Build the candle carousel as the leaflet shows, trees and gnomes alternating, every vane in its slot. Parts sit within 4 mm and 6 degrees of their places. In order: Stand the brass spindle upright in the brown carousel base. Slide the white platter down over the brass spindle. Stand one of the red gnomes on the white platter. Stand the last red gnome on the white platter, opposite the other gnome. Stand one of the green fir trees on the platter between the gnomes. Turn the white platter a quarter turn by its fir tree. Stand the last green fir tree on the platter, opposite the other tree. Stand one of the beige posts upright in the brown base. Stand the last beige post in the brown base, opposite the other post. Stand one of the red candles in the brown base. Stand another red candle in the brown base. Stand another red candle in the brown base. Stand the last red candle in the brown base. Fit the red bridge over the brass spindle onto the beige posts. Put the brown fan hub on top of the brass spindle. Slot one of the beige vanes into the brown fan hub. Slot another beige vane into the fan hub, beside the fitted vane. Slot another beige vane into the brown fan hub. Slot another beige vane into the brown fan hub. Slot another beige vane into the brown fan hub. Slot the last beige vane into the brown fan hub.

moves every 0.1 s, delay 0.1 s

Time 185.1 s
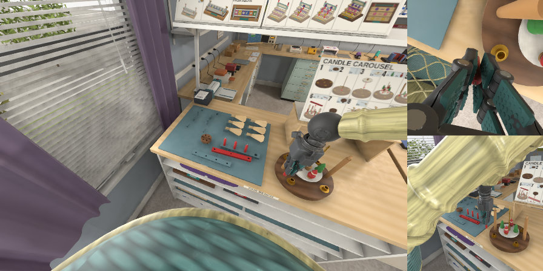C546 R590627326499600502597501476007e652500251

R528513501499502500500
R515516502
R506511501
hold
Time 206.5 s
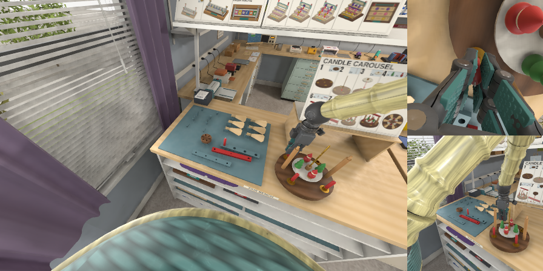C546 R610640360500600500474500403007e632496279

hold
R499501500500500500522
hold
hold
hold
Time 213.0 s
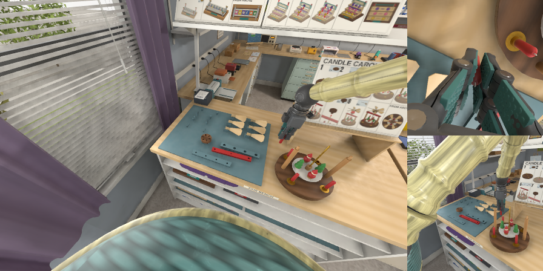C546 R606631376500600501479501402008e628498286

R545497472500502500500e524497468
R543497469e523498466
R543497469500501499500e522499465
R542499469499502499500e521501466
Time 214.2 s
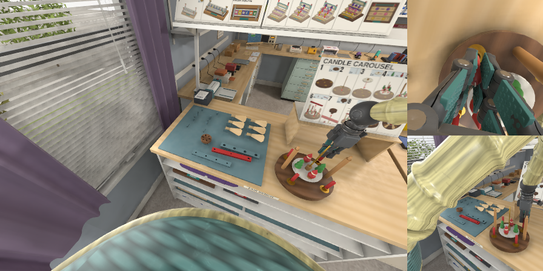C546 R643633351500600500475501403008e649500257

hold
hold
R499501500
R499503500
R499505499
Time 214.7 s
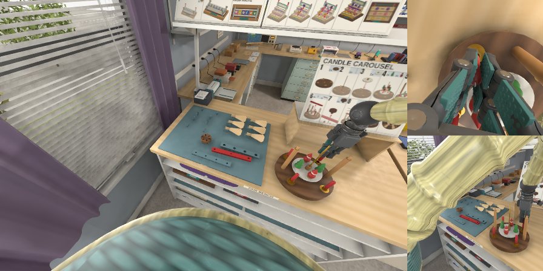C546 R643633350500600501475501403008e649500257

R499505499
R499505500
R500505500
R500505500
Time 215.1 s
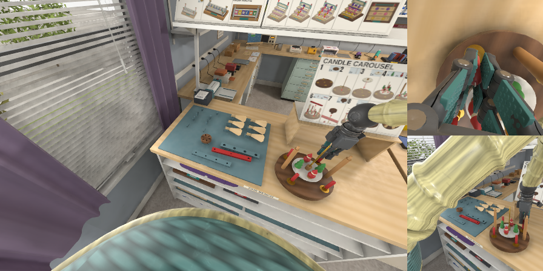C546 R643636350500600500475501403007e649501259

R499505500
R500505500
R500506500
R500505500
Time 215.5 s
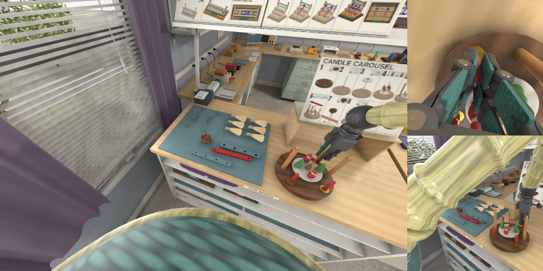C546 R643638350500600500475501403007e649501260

R500505500e502503501
R500503500
hold
hold
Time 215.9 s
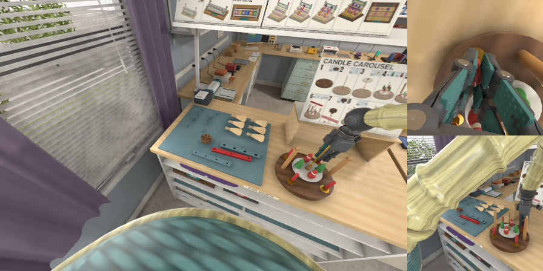C546 R643640350500600500475500403007e650503260

R500500500500500499522
hold
hold
R500500500
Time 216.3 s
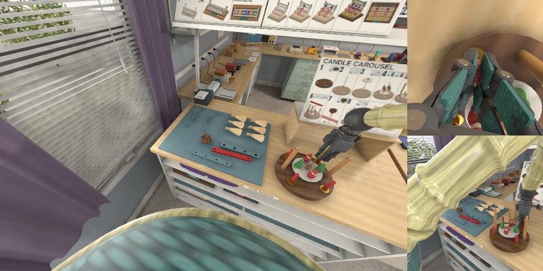C546 R643640350501600501475501403007e650503261

hold
hold
hold
hold
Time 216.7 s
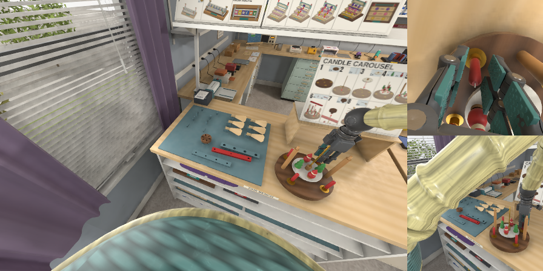C546 R643640350501600500475501403030e650503261

R499493500
R499481500
R496470501e498488486
R490465502e496486486
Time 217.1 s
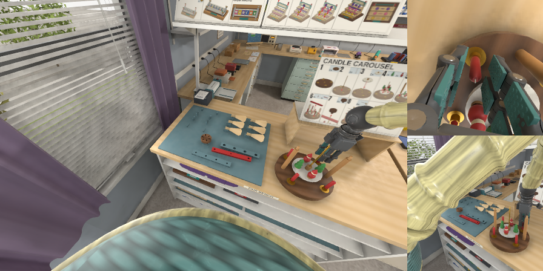C546 R643637350501600501475501403030e649501259

R480466506e489483493
R469469511500501500500e483482503
R460477517e480484513
R454485521500501500500e477488523
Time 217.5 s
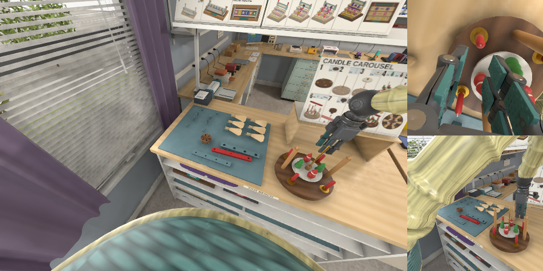C546 R635622353501600501474501403030e644494256

R453494524e475492530
R453501527500501501500e475497534
R454507528500501501509e475501537
R455511527e475503538
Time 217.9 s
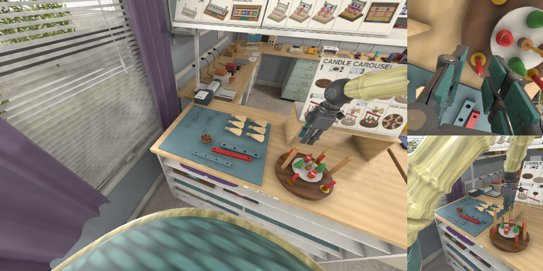C546 R615619363501600501473501404030e634489268

R454513526500501500500e474505537
R452514523e472505535
R451515518501501501500e471504532
R449514514e470502529
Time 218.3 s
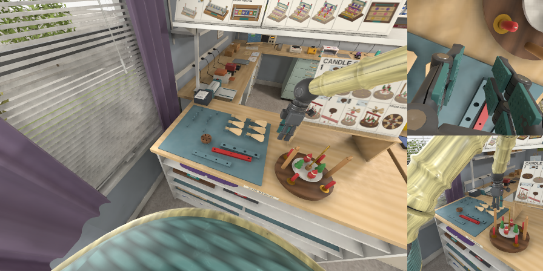C546 R595624374501600500471500404039e622491285

R449514508501501500500e469502526
R448514504e468501523
R448514499500501500500e467500521
R448514494e466499519
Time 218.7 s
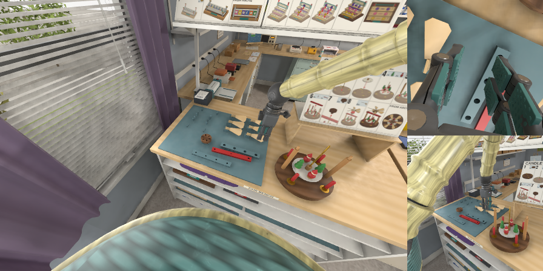C546 R573630379501600501470501405039e608492297

R448514492500501501500e465498517
R449514490e464499516
R448514491e462500516
R448515493501501500500e461502516
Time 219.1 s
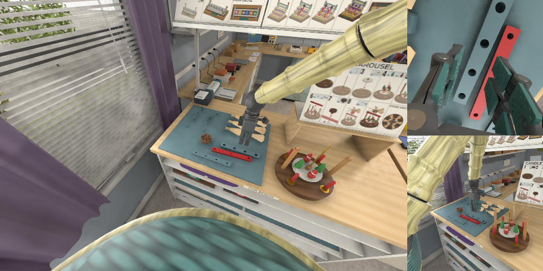C546 R550637375501600500469500405039e592491305

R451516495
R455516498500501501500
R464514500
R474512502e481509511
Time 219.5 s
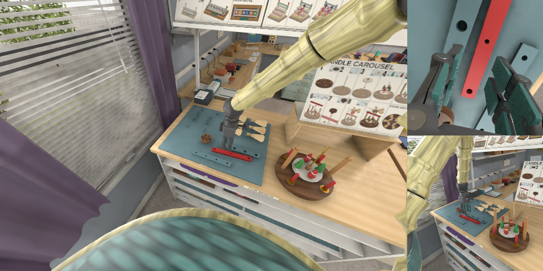C546 R529644373501600501467501405039e574493312

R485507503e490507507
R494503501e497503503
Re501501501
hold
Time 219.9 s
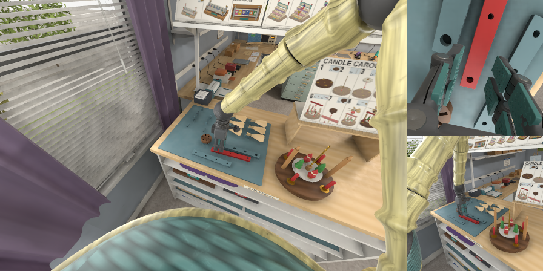C546 R521647374500600500467500406039e568496315

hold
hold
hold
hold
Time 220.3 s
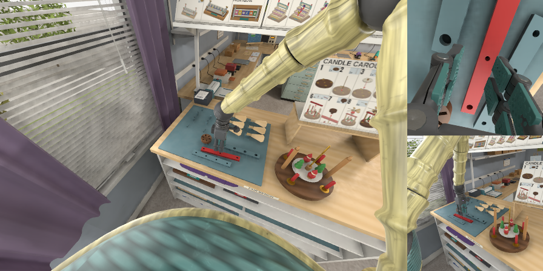C546 R521647374500600501467501406039e569496316

R502501497500500500492
R503502493
R504504490
R505506490
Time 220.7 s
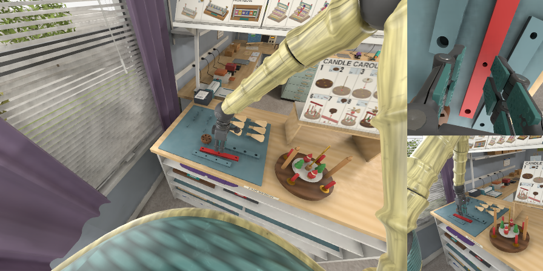C546 R522648373500600500467500406031e569496315

R504509493
R502511496
R500512499
R499512500e497508506
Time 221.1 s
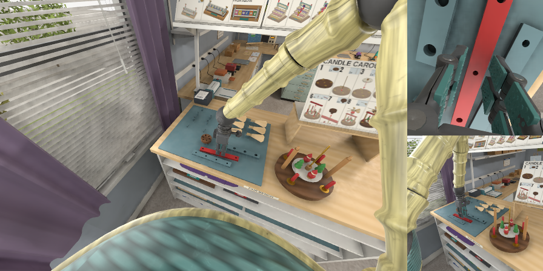C546 R524652370500600501467501406031e567496316

R500510500e498507505
R500508500e497505504
R500506500e497503503
Re499501501
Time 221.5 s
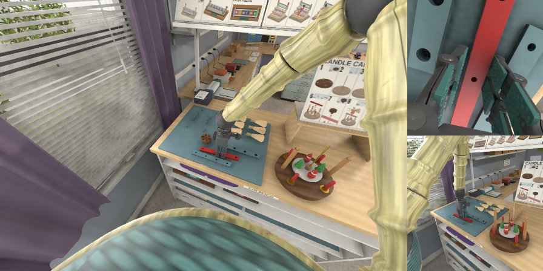C546 R524656370500600500467500406031e566499318

hold
R500500499500500499481
hold
hold
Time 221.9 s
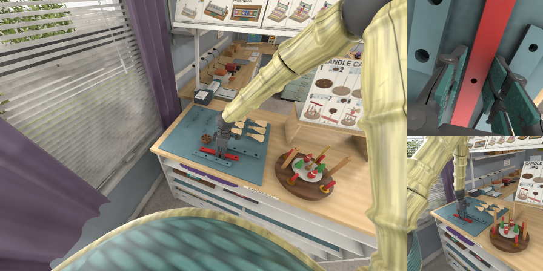C546 R524656370501600500467501406027e565499318

hold
hold
hold
hold
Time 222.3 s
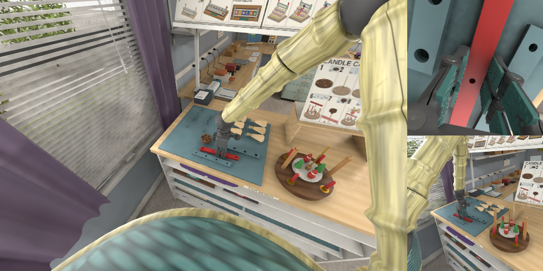C546 R524656370501600500467501406025e565499318

R501489500
R504479499
R514471495e523482483
R526469492500499501500e533481478
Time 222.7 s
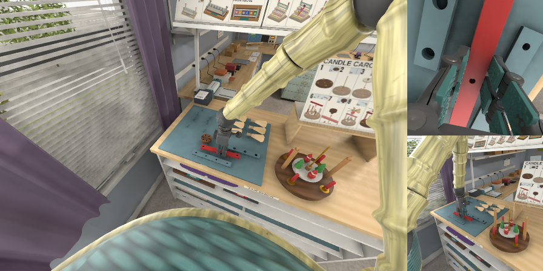C546 R525651369501600501467501405025e567496316

R536467494e539480474
R541467497e541483473
R543468500499499499500e542487473
R544470504e541491475
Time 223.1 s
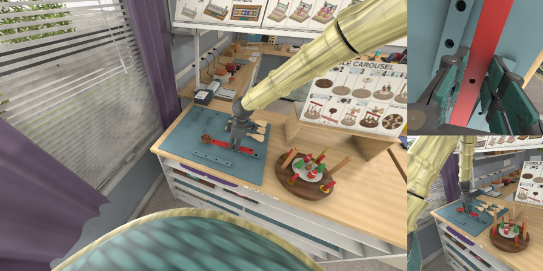C546 R541636367500600501468501405025e582487305

R546471507500499500500
R548473509500499500500
R548475507e535498477
R547474506e534498476
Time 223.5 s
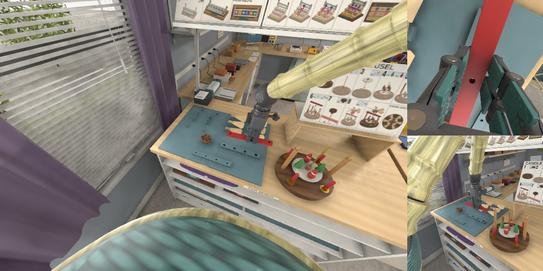C546 R561624370500600501470501405025e600484294

R547473501500499499500e531497473
R547473495e530496470
R546474489500499500500e529495466
R544474485e527494464
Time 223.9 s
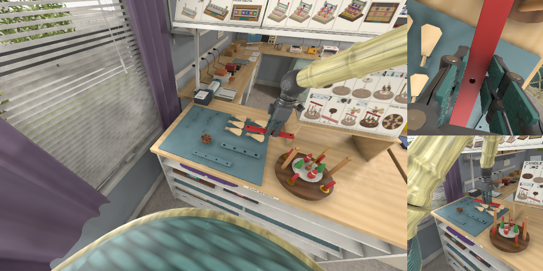C546 R582613369500600501471501404025e615483281

R543475480499499499500e525494461
R541474476e524494458
R539476472500499499500e523495456
R540478470500499500500e522496455
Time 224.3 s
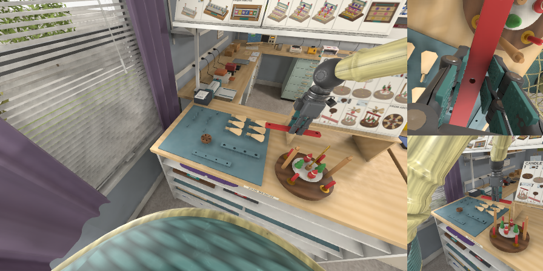C546 R601602360500600501472501404025e627480264

R541481470499499500500e522499456
R542485471e521503459
R542493476e519506465
R538499481500499499500e517508474
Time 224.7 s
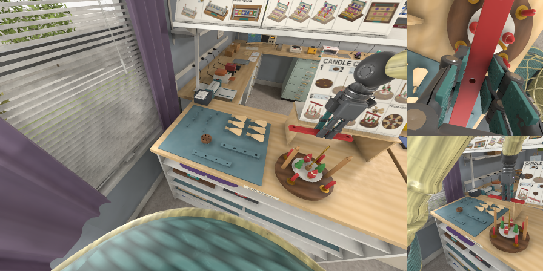C546 R619594347500600501474501404025e637480244

R530505488e513508484
R521507494
R510505498
hold
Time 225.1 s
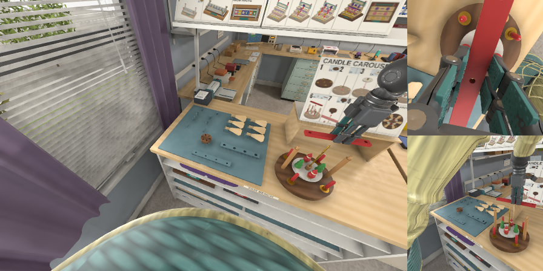C546 R630596342500600501474501403025e643484236

hold
hold
R491501493
R483503488499501501500
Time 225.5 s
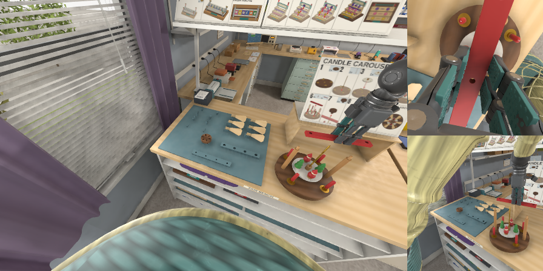C546 R630597342501600501474501403025e643484235

R483503488e498496496
R488503492e500499498
R494503496e500500499
Re500501500
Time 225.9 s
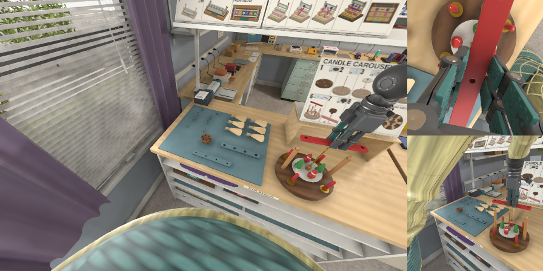C546 R625599337500600500474500404025e642482234

hold
hold
R499500500
R499502500
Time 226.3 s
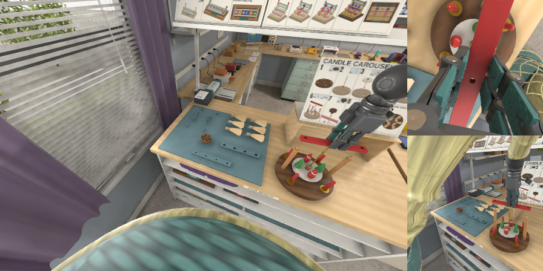C546 R624598337500600500474500404025e642482234

R500504500
R499505501
R499505500
R499505500
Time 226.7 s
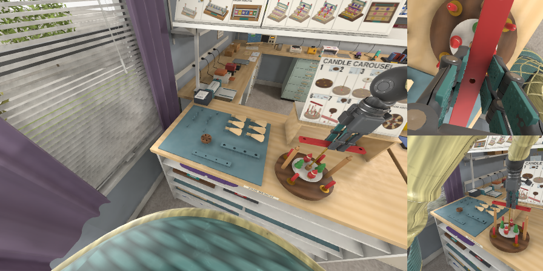C546 R624600337500600500474500404025e642482235

R499505500
R500505500
R500505500
R499505500
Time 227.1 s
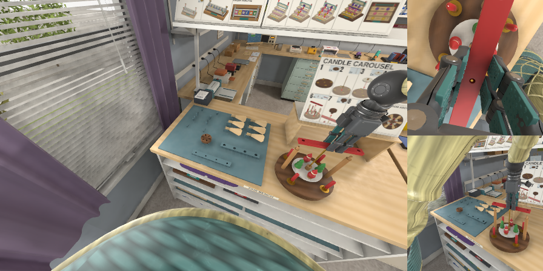C546 R624603337500600500474500404025e642483236

R499505500e502503502
R500505500e503503502
R500506500e502502503
R500505500e501501503
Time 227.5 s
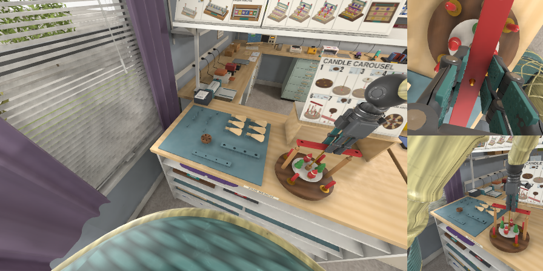C546 R624605337500600500474500404025e642484237

R499505500e501502502
R499505500
R500505500
R500505500
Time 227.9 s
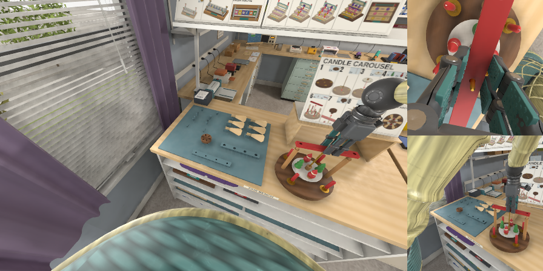C546 R624608337500600500474500404025e643484238

R499505500
R499505500
R499505500
R500505500
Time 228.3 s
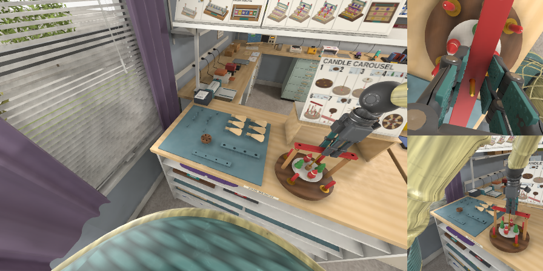C546 R624610338500600500474500404025e643485240

R500505500
R500504500
R499503500
R499502500
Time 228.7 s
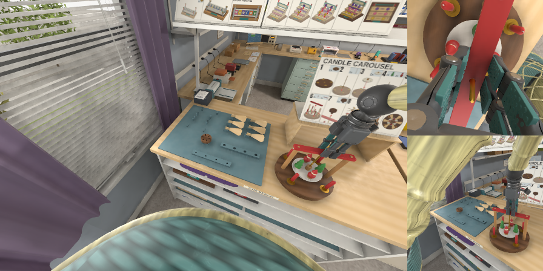C546 R624612337500600500474500404025e643485241

hold
hold
R500500500500500500510
R500500500500500500505
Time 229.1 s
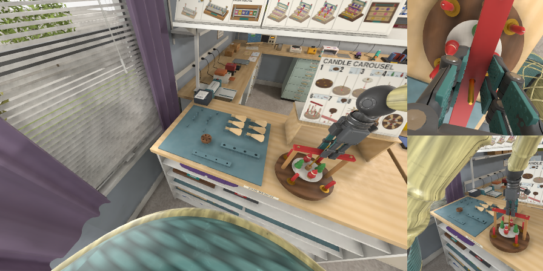C546 R624613337500600500474500404025e643485241

hold
hold
R499497500e503502497
R499487500e501499492
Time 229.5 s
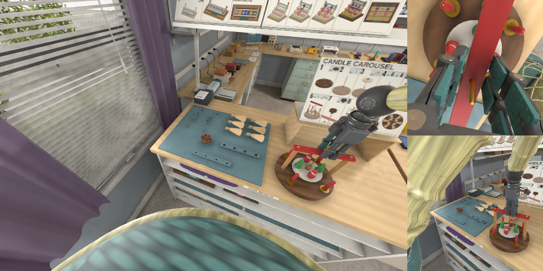C546 R624613337500600500474500404031e643485241

R499475500e498494487
R498467500e496491485
R495466502500499500500e494490487
R485473507500498500500e491491498
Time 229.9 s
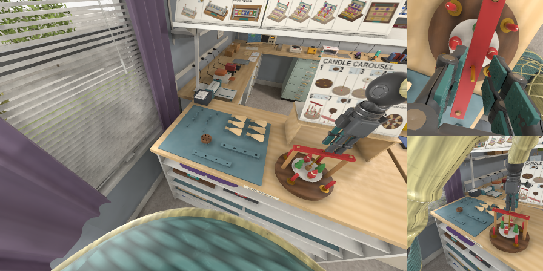C546 R624602338500600501474501403030e642483236

R473482512500496500500e488492510
R462493518500491500500e486493523
R454501521500488500500e485496532
R451508522500487500500e485499537
